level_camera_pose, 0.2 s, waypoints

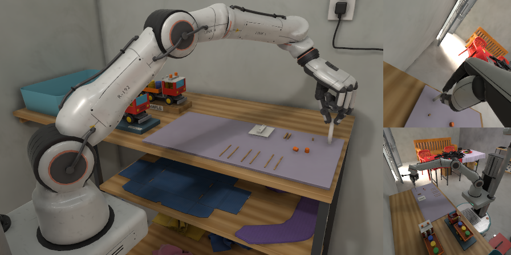R 425 368 880, 4 100 -2, 82 -5 -57, 0, tips 21 53 176, 23 78 178, 9 61 102, -14 57 90, -30 57 81. Base. Camera 465, -1 40 92, 100 3 0
R606592470504600498582495443000t500500500i500500500m500500500r500500500l500500500 B500500500

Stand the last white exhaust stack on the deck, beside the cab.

R606589470504600498582495443000t501511496i502489496m500500495r500500496l501500497
